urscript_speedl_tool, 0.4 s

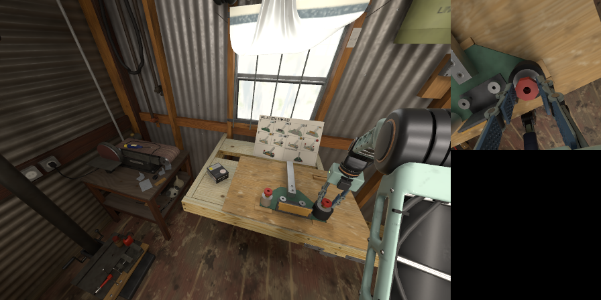R 445 562 405, -1 100 3, 86 2 -51, 40. Base. Camera 689, 0 58 81, 100 0 0

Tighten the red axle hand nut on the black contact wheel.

speedl(in_tool([0.001, 0.001, 0.001, 0.00, -0.01, -1.17]), a=5)
rq_move(161)
set_base([0.000, 0.000, 0.000])
